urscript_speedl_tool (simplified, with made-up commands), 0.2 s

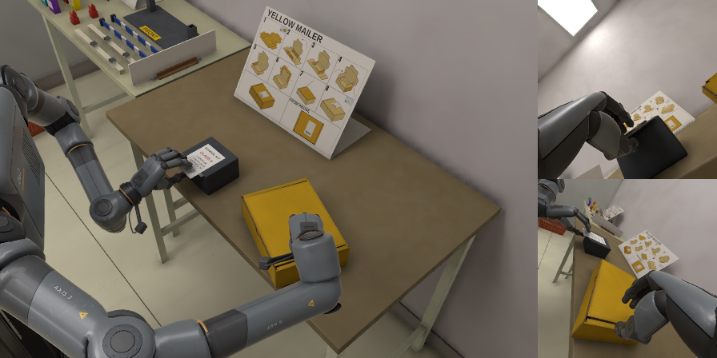R 63 882 649, 1 98 20, -1 -20 98, 34, tips 17 22 124, 26 72 124, 6 72 124, -15 72 121. L -223 937 940, 68 40 61, -30 91 -27, 18, tips 17 -30 124, 25 -65 125, 6 -63 125, -14 -64 121. Base. Camera 1833, 0 72 69, 100 0 0

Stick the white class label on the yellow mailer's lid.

right: speedl(in_tool([0.000, 0.000, 0.000, 0.00, 0.00, 0.00]), a=5)
right: rq_move(165)
right: set_thumb([0.000, 0.000, 0.000])
right: set_index([0.000, 0.000, 0.000])
right: set_middle([0.000, 0.000, 0.000])
right: set_ring([0.000, 0.000, 0.000])
left: speedl(in_tool([0.000, 0.000, 0.000, 0.00, 0.00, 0.00]), a=5)
left: rq_move(233)
left: set_thumb([0.000, -0.018, 0.000])
left: set_index([-0.007, 0.026, 0.003])
left: set_middle([0.000, 0.026, 0.000])
left: set_ring([0.002, 0.026, 0.000])
set_base([0.000, 0.000, 0.00])
